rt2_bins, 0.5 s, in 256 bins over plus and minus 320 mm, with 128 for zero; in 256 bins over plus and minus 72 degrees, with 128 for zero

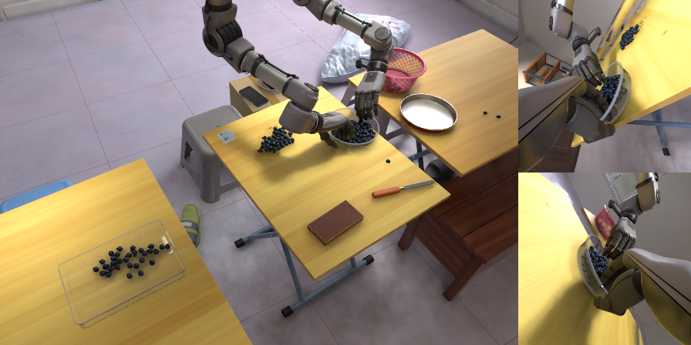R 403 -102 31, 40 24 -88, 0 96 27, 22, tips 15 28 125, 22 65 126, 5 65 125, -12 66 122, -32 67 109. L 403 62 30, 40 -24 -89, 0 96 -26, 22, tips 15 -29 125, 22 -65 125, 5 -65 125, -12 -65 122, -32 -66 109. Base. Camera 807 -945 905, -43 50 -75, 75 66 1

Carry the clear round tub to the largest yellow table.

0 128 128 128 128 128 128 251 128 132 128 127 124 128 128 125 128 128 125 128 129 124 128 128 128 128 128 128 128 249 128 125 128 128 131 128 128 132 128 128 130 128 129 131 128 128 128 128
